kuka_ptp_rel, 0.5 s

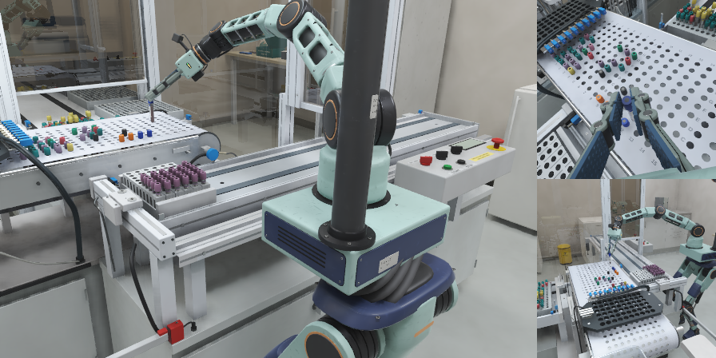R joints 28 62 39 49 17 53 -77, 811 32 193, 46 63 -62, 81 -58 2, 14. Torso joints 336. Base. Camera -480 624 472, 72 -59 -37, -63 -78 2

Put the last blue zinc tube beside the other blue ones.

PTP_REL {A1 1.37, A2 2.78, A3 0.94, A4 -1.21, A5 -0.47, A6 3.40, A7 -5.19}
GRIP(10.4)
